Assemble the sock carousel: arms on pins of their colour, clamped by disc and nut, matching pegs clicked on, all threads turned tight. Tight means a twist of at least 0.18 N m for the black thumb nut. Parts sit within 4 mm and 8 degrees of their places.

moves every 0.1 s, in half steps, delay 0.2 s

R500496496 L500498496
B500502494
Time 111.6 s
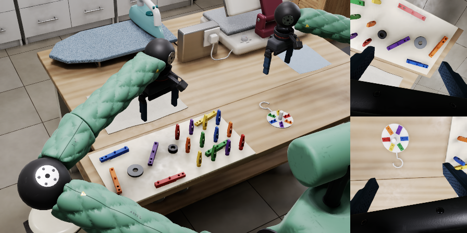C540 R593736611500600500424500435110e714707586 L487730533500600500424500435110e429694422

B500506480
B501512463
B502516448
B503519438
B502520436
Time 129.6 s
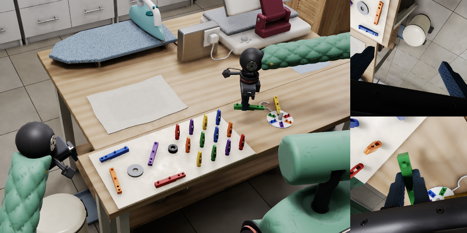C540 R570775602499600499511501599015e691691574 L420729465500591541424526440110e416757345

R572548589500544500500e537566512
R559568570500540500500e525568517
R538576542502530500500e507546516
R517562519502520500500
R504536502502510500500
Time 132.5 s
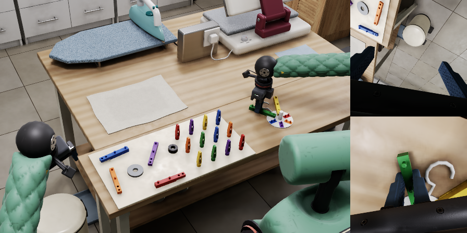C540 R587799623500600499549501587015e701713579 L420729466500591541424526440110e416757345

hold
R502500500500500500511
hold
hold
hold
hold
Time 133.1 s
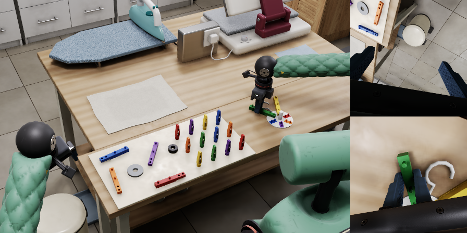C540 R587800623500600499549500587026e701713579 L420729466500591541424526440110e416757345

hold
R502482498500498500500
R502460498500492500500
R490432490500480500510
R471408479500466500500
R446406460500456500500e460462506
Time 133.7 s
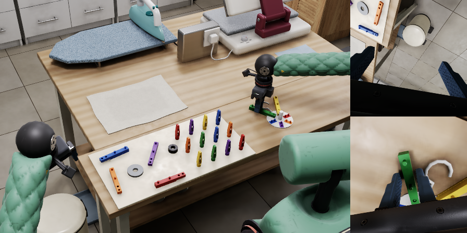C540 R586795623501600499546500589026e701711578 L420729466500591541424526440110e416757345

R422424445500452500500e440460513
R405452434500450500500e423470521
R399474430500450500500e413478526
R395490426500450502500e407486528
R393496425500450502500e401490528
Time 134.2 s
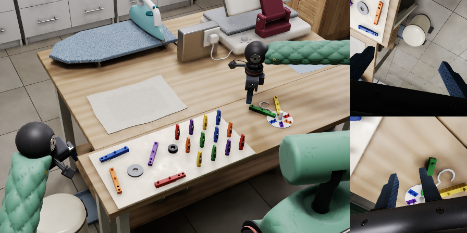C540 R568776610501600500507500600036e687702581 L420729465500591541424526440110e416757345

R395498424500450502500e395494527
R397498426500452500500e395496523
R395496426500450500500e389498519
R393498427498450500500e385502517
R397498426498452502500e386504513
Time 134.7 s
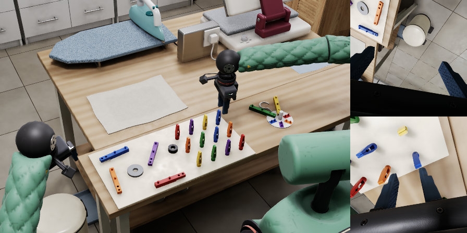C540 R543776593501600500467500594036e667699585 L420729466500591541424526440110e416757345

R395498424500450502500e382506509
R397496426500450502500e380510503
R395496426500450502500e378514499
R393500427500450502500e376514493
R395504426500452500500
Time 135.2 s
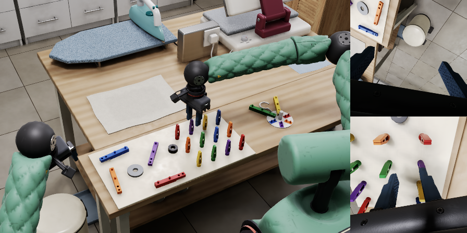C540 R512776571501600500425501566036e633699587 L420729466500591541424526440110e416757345

R401516430500452500500
R405532432500452502500
R426546447498458502500
R457550468500468502500e438540495
R483540485500480502500e464528498
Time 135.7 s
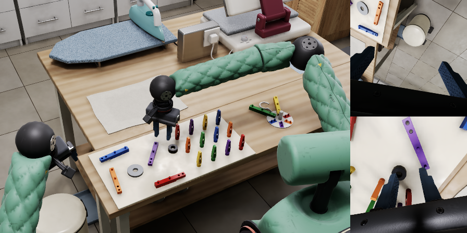C540 R485781552501600500404501528036e604707583 L420729466500591541424526440110e416757345

R498518494500490502500
hold
hold
R502498500
R502502500
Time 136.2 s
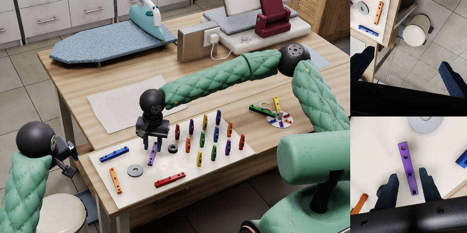C540 R481788549500600500401500515036e601709583 L421729466499591541424526440110e416757345

R502510500
R502522500
R502532498
R502532498500500500488
R502526500
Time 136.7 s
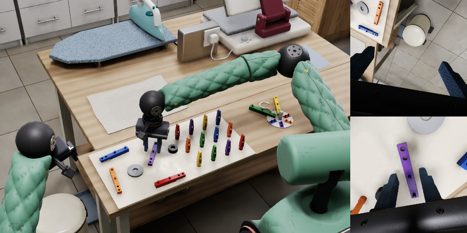C540 R481791549500600500401500515036e601711584 L420729466500591541424526440110e416757345

R502514500
hold
hold
R504496500500500500476
hold
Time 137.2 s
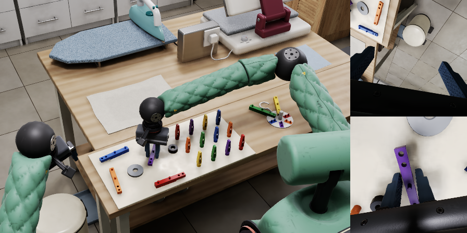C540 R481797549500600499401500515024e600714584 L420729466500591541424526440110e416757345

R502498500
hold
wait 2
R504474498500508500500
R508446500500518500500
R526418507502538500500e522450491
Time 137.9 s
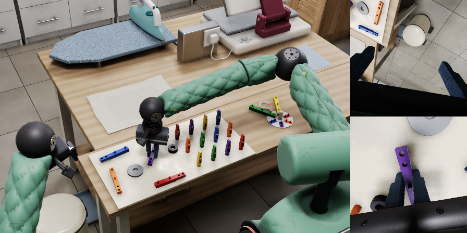C540 R481797549500600499401500515015e600714584 L420729466500591541424526440110e416757345

R553406516502556500500e548436494
R581418525500566500500e576440501
R604442534498570500500e596454506
R618468539498572500500e606468507
R620482539500570500500e608474503
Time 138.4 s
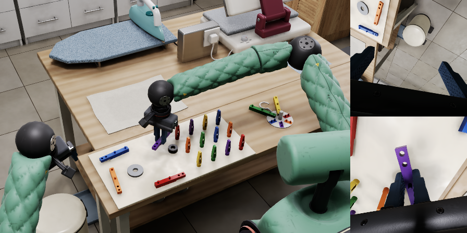C540 R493778554500600500417500556015e618698584 L420729465500591541424526440110e416756345

R622492539500570498500e608476499
R622496539500572498500
R622496539500572500500
R622498539500570500500e612492489
R622498539500570498500e609492483
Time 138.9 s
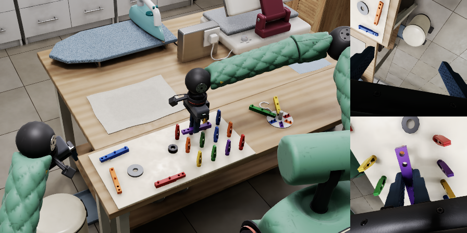C540 R524775565500600500469500595015e650692584 L420729466500591541424526440110e416757345

R622498539500572498500e609496479
R622498539500570500500e611498473
R624496541500570500500
R624496539500570498500
R622498539500572498500e605514463
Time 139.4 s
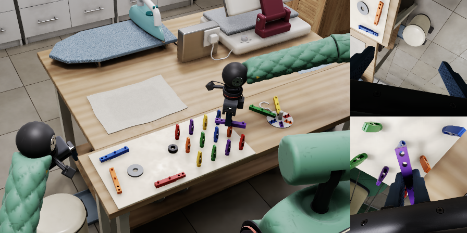C540 R553775574500600500526500597015e676690579 L420729466500591541424526440110e416757345

R622500539500572498500e604516459
R620500539500570500500e600524458
R618510539500570500500e603558466
R616524539500570498500e597576470
R604552534500570498500e581586478
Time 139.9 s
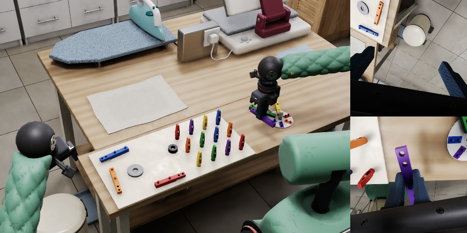C540 R584775585500600499579501561015e707695568 L420729466500591541424526440110e416757345

R583568526500564498500e561582485
R551572516500550498500
R520558505502530500500
R504532500502514500500
hold
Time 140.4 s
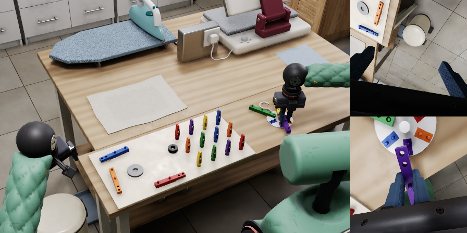C540 R608790594500600499600500505015e728716562 L421729466499591541424526440110e416757345

hold
hold
hold
R502502500
R502508498
R502510498
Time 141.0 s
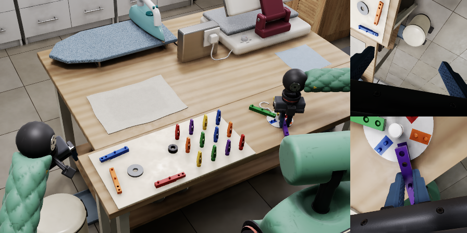C540 R608793594500600500600500501015e728717563 L420729466500591541424526440110e416757345

R502510500
R502510500
R502510500
R502508498e496516508
R502506498e500524508
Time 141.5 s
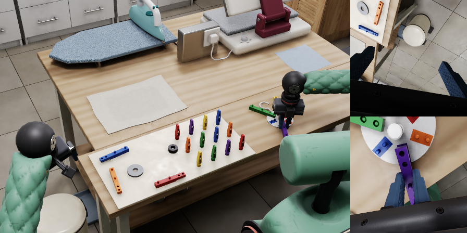C540 R608797594500600500600500501015e728718563 L420729466500591541424526440110e416757345

R504508498e496522508
R502510500
R502506500
R502502500
hold
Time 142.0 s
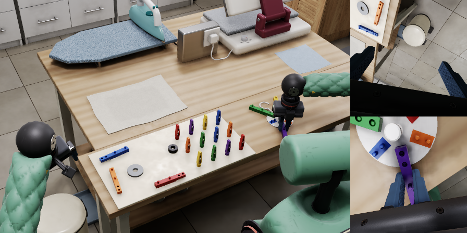C540 R608799594500600500600500501015e728722564 L420729466500591541424526440110e416757345

hold
R502500500500500500511
hold
hold
R502498498
R502484498
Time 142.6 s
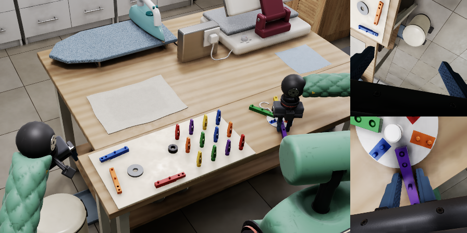C540 R608799594500600500600500501026e728722564 L420729466500591541424526440110e416757345

R502458498
R492430492500490500510
R477406483500472500500e480460505
R450406466500456500500e459448518
R422428447500448500500e433446533
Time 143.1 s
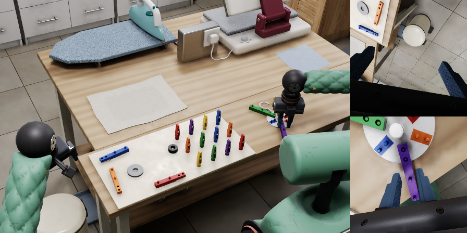C540 R606789593500600500600500507036e727718564 L420729466499591541424526440110e416757345

R399456434500444500500e412452548
R391478429500444500500e398456552
R391490427500446502500e390460551
R393496425498446502500e384466549
R395498426498446500500e380472547
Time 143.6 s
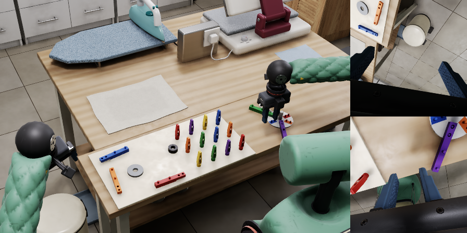C540 R583776578501600500586499552036e705705574 L420729466500591541424526440110e416757345

R395498428500446500500e374476543
R393498427500446502500e370482540
R391498427498446502500e363486534
R391498429498446502500e361490528
R393498429500446502500e361496522
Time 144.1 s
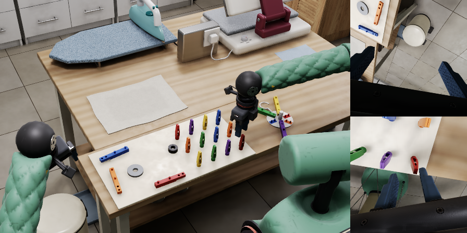C540 R554776558501600500550500586036e672697583 L420729466500591541424526440110e416757345

R393498427500446502500e359500516
R391498425500444502500e352506508
R393500429500446502500e358510502
R395504428500446500500e360516498
R395516428500446500500e358526494
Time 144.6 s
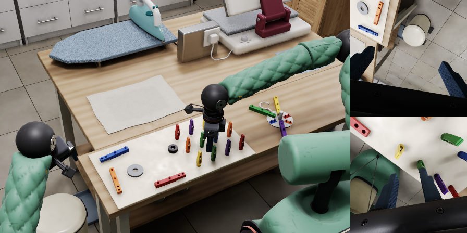C540 R526776539500600500503500600036e637696586 L420729466500591541424526440110e416757345

R401532434500448502500e368536492
R422544447500454502500e390544493
R452552466500464502500e426546499
R483542487500478502500e460538502
R498520496e482522503
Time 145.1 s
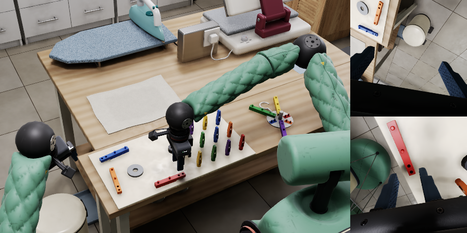C540 R501784522501600500458500591036e607704583 L420730466500591541424526440110e416757345

R502504498500496500500e488510501
hold
hold
hold
R502506502
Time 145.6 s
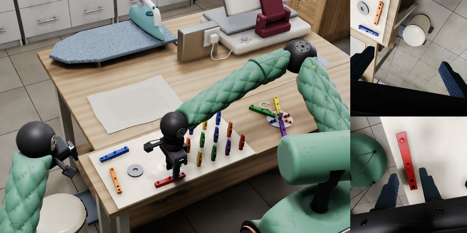C540 R499788521501600500451500587036e605706584 L420729466499591541424526440110e416757345

R502516502500502502500
R500528500
R500532500500500500488
R502530498500500500500
R504522498
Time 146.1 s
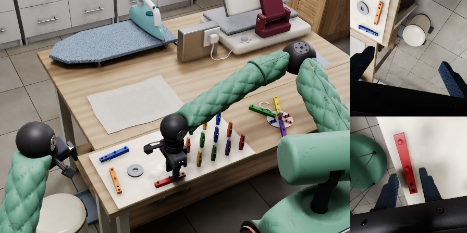C540 R499792521500600500452500588036e605708584 L420729466500591541424526440110e416756345

R504510500
hold
hold
R502498498500500500476
hold
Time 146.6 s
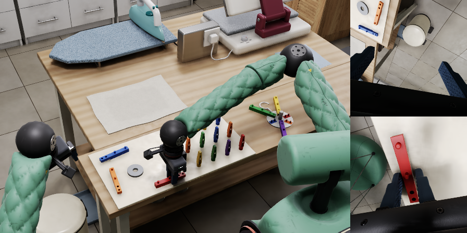C540 R499797521500600500452500588024e604711585 L420729466500591541424526440110e416756345

hold
hold
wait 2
R502474500500506500500
R506448502500514500500
R523420515500534500500e532452493
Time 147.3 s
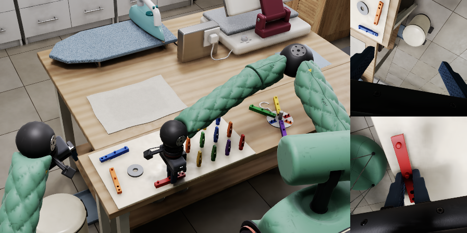C540 R499796521500600500453500589015e604710585 L420729466500591541424526440110e416757345

R541410528500550500500e558442496
R566414549500560500500e586446500
R585442562500562500500e602464506
R595464574500564500500e614476507
R599482574500564500500e614486505
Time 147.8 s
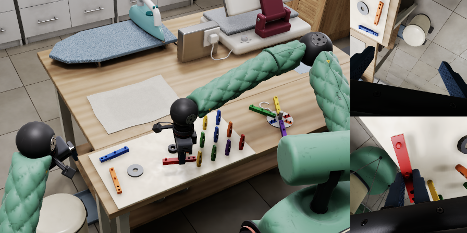C540 R511777531500600500496500600015e624697584 L420729466500591541424526440110e416756345

R599492574500564498500e614494503
R601496576500564498500e614498497
R601498576500562500500e614500493
R599498576500562500500e610504489
R599496576500562500500e607508485
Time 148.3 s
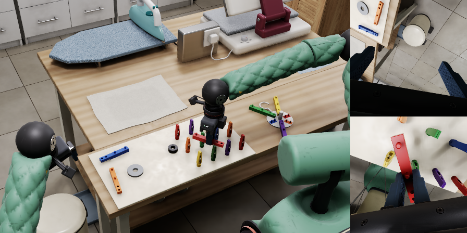C540 R534775549500600500546500589015e650694585 L420729466500591541424526440110e416757345

R601498576500562498500e603512482
R599498576502562498500e601512478
R599498576502564500500e597516474
R601496578500564500500e597518472
R601496576500562500500e591520470
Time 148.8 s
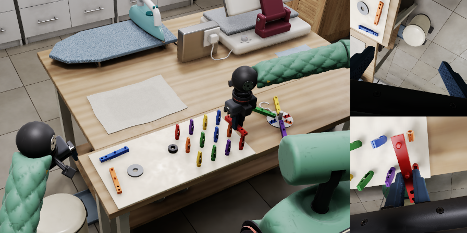C540 R562775572500600500590500544015e687697579 L420729466500591541424526440110e416757345

R601498576500562498500e583522470
R601500576500564498500e579526469
R601498576500564500500e575526467
R599498576502562500500e569528467
R601498576502564498500e563530469
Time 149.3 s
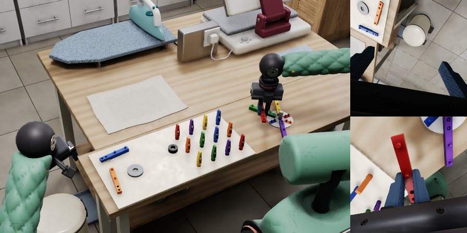C540 R585775590500600499600500494015e707702572 L420729466500591541424526440110e416757345

R599502574500562498500e555528472
R599512576500564500500e551530472
R593526572502562500500e545546480
R583550562502560500500e536562490
R568570551500558498500
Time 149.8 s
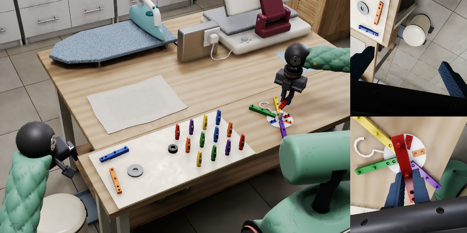C540 R611777611499600499580500440015e726710562 L420729466500591541424526440110e416757345

R539572528500542500500
R517558511502526500500
R504530500502512500500
hold
hold
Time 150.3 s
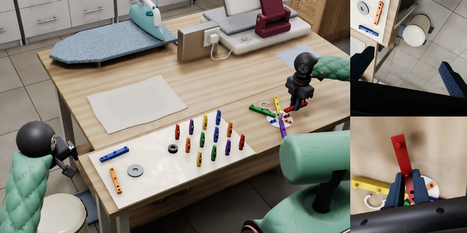C540 R623793620500600500551500414015e733722560 L420729466500591541424526440110e416757345

hold
hold
R502504500
R500508498498500502500
R500510498
R502508498
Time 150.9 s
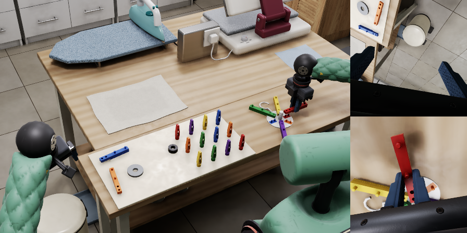C540 R622794620500600499551500414015e733722560 L420729466500591541424526440110e416757345

R502508498
R502508498
R502508500
R502508500
R502510498
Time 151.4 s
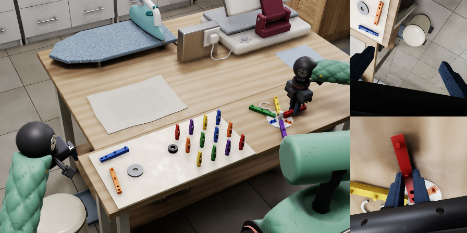C540 R622797620499600499551500414015e733723561 L420729466500591541424526440110e416757345

R502510498
R502508498
hold
R502498498
hold
